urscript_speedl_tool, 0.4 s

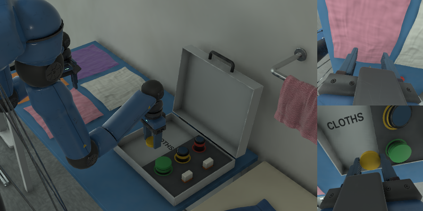R -18 1091 1207, -1 100 1, 59 1 -81, 48. L -374 1075 1511, 0 100 -1, 81 0 58, 60. Base. Camera 1198, 0 61 79, 100 0 0

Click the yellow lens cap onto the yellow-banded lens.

speedl(in_tool([0.134, 0.132, -0.005, 0.00, 0.00, 0.00]), a=5) # right
rq_move(150) # right
speedl(in_tool([0.000, 0.000, 0.000, 0.00, 0.00, 0.00]), a=5) # left
rq_move(93) # left
set_base([0.000, 0.000, 0.000])
